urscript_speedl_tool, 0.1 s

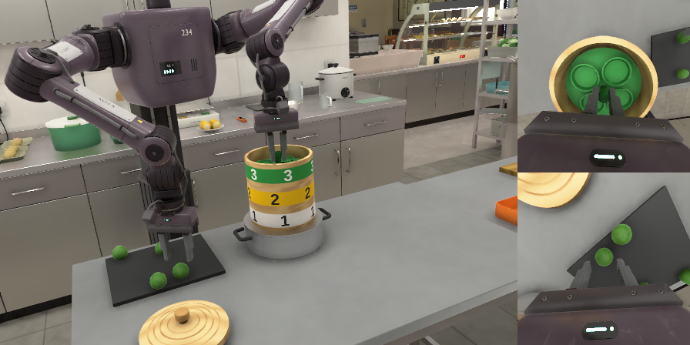R -240 513 911, 0 100 0, -98 0 21, 48. L 24 333 1075, 0 100 0, -99 0 -11, 17. Base. Camera 584, -3 33 94, 100 8 0

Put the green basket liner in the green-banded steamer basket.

speedl(in_tool([0.000, 0.000, 0.000, 0.00, 0.00, 0.00]), a=5) # right
rq_move(144) # right
speedl(in_tool([-0.001, 0.000, 0.051, 0.00, 0.00, 0.00]), a=5) # left
rq_move(255) # left
set_base([0.000, 0.000, 0.00])
